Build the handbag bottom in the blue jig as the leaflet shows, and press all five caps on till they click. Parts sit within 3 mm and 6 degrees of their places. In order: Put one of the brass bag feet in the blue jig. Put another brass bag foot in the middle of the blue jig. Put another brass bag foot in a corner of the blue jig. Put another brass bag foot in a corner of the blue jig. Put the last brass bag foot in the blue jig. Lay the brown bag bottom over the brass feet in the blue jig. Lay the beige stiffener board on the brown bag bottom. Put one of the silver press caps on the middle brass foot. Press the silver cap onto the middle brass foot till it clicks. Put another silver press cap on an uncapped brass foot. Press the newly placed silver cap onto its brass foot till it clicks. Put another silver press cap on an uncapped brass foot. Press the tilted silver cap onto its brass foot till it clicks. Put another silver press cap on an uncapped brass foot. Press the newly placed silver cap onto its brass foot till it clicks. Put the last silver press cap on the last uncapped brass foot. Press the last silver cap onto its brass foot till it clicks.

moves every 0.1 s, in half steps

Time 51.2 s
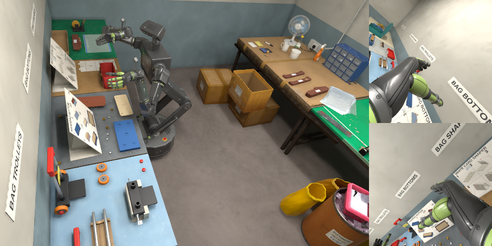C544 R391709649489509401401506511096t515488623i521606624m504606625r487607622l472604602e372737739 L419712548405492470469522593096t515512623i521394624m504394625r487393622l472396602e478795575

R501456504e500458500 L501454504e500458500
R503454503e500458500 L500454503e500456500
R503456503e500458500 L500454503e500458500
R501456504e500458500 L501454504e500458500
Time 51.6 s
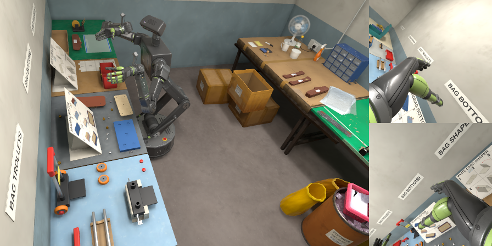C544 R391699648489509401401506511096t515488623i521606624m504606625r487607622l472604602e372727739 L419702548405492470469522593096t515512623i521394624m504394625r487393622l472396602e478785575

R501458504e500460500 L501456504e501460501
R501456504e500458500 L501456504e501460501
R501456504e500458500 L501456504e501460501
R501454504e500458500 L501452504e500456500
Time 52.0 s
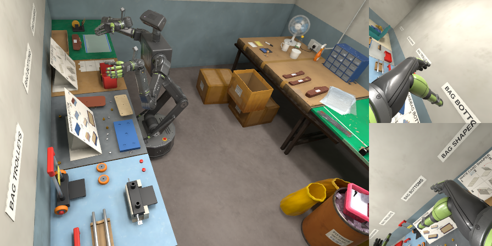C544 R391690649489509401401506511096t515488623i521606624m504606625r487607622l472604602e372718739 L419693548405492470469522593096t515512623i521394624m504394625r487393622l472396602e478776575

R500456503e500458500 L501454504e500458500
R500458503e500460500 L501456504e501460501
R501464504e499462501 L503464503e504468504
R503474503e499470501 L503472503e506476506
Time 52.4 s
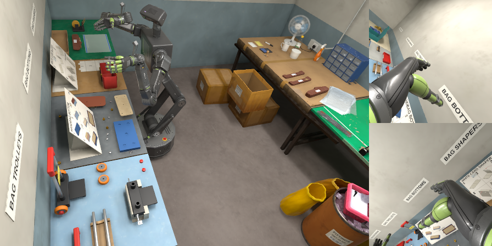C544 R391682649489509401401506511096t515488623i521606624m504606625r487607622l472604602e372709739 L419685548405492470469522593096t515512623i521394624m504394625r487393622l472396602e479767575

R503484503 L501484504e503486503
hold
hold
hold
hold
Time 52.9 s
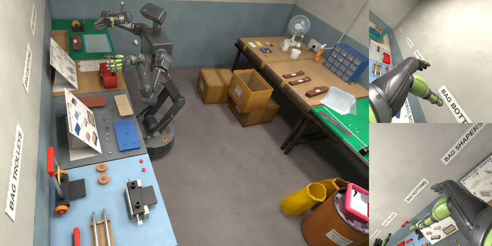C544 R391681648489509401401506511096t515488623i521606624m504606625r487607622l472604602e372707739 L419684548405492470469522593096t515512623i521394624m504394625r487393622l472396602e479766576

hold
B500500501
B500501506
B501502515
B502503526
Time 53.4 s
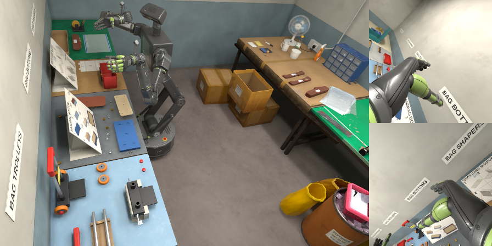C544 R392681647491508401401506509096t515488623i521606624m504606625r487607622l472604602e371707737 L422684547405492468468522592096t515512623i521394624m504394625r487393622l472396602e481766575

L503496500 B503503536
B503504544
B504505552
B504507559
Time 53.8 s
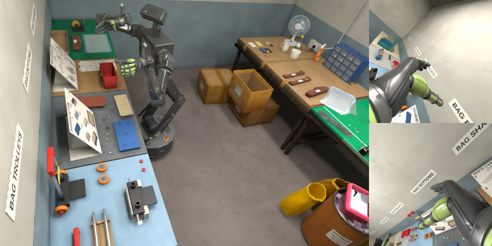C544 R398681633504509400400506496096t515488623i521606624m504606625r487607622l472604602e366707720 L441684538410492457456522587096t515512623i521394624m504394625r487393622l472396602e496766574

B504507565
B504508570
B505508575
B505508578
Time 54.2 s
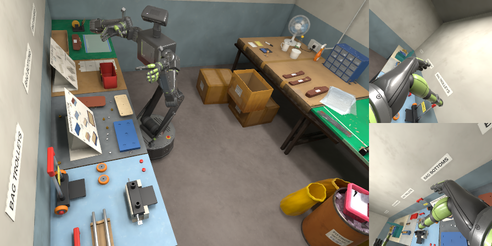C544 R413681613525509404403506475096t515488623i521606624m504606625r487607622l472604602e363707692 L475684529421492439439522576096t515512623i521394624m504394625r487393622l472396602e522765576

B505508580
B505509581
B506509580
B505508578
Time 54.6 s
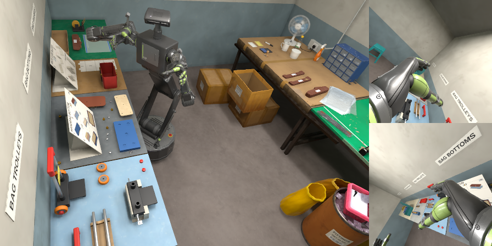C544 R435681595548509412412506453096t515488623i521606624m504606625r487607622l472604602e368707659 L515684529439492422422522559096t515512623i521394624m504394625r487393622l472396602e549765585

B505508575
B505508571
L497496506 B504507565
B504506559
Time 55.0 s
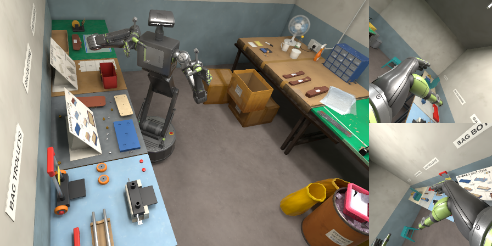C544 R458681583565509425424506435096t515488623i521606624m504606625r487607622l472604602e378707632 L550684536457492410411522541096t515512623i521394624m504394625r487393622l472396602e571765599

B503505552
B503505543
B502504534
B502503526
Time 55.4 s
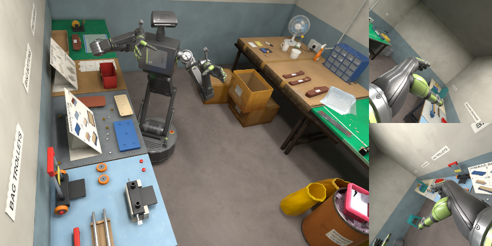C544 R473681579575509434434506425096t515488623i521606624m504606625r487607622l472604602e387707616 L571684545469492405407522528096t515512623i521394624m504394625r487393622l472396602e583765609

B501501516
B501500506
hold
hold
